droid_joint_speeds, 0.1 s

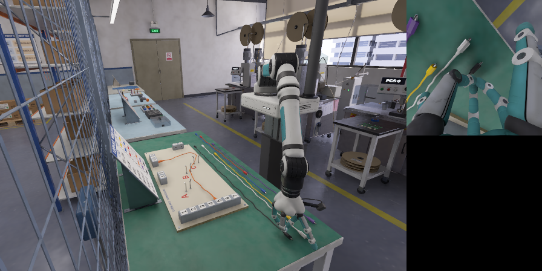R joints -59 73 69 0 38 69, 382 544 843, 0 0 -100, 99 -17 0, 0, tips 0 -5 140, 104 -34 137, 6 5 142, -6 5 143, -103 -33 137. Torso joints 856. Base. Camera 883 987 1443, -36 -86 -36, -92 40 -4

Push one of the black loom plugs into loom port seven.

[0.00, -0.02, 0.01, 0.00, 0.02, 0.00, 1.00, 0.000, 0.000, 0.000, -0.017, 0.005, 0.009, 0.000, 0.000, 0.000, 0.000, 0.000, 0.000, 0.018, 0.006, 0.015, 0.001, 0.000, 0.000, 0.00]
